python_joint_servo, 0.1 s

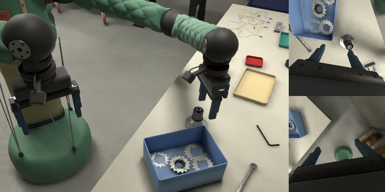R joints 100 22 -86 78 -83 99 -122, 887 -8 244, 0 0 -100, 0 -100 0, 110. L joints 75 43 -54 75 71 -111 -82, 932 425 141, -1 0 -100, -96 29 1, 73. Torso joints 585. Camera 1383 -38 690, -67 37 -64, 48 88 1
right.servo_j([1.749, 0.378, -1.508, 1.368, -1.442, 1.723, -2.136])
right.gripper.move(0.110)
left.servo_j([1.302, 0.748, -0.943, 1.306, 1.240, -1.929, -1.434])
left.gripper.move(0.073)
torso.move(0.585)

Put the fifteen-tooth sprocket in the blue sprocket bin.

right.servo_j([1.748, 0.377, -1.508, 1.368, -1.443, 1.722, -2.136])
left.servo_j([1.343, 0.661, -0.996, 1.174, 1.218, -1.877, -1.534])
torso.move(0.586)
